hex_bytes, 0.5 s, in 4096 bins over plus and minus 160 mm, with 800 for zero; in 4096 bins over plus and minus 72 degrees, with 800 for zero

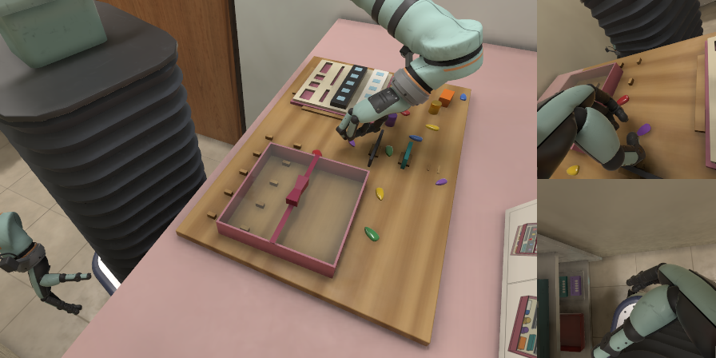R -427 704 311, 88 47 -3, -44 80 -41, 81, tips 13 -10 103, 18 89 104, 3 90 105. L 155 415 480, -6 98 18, 94 0 34, 10, tips 14 -24 90, 15 -55 91, 5 -36 62. Base. Camera 1255, -2 74 67, 100 2 0

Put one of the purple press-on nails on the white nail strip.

80080080080080080000080080080080080080080080080085D7DF9197EF802867E0F800800800800800800800800800800800800
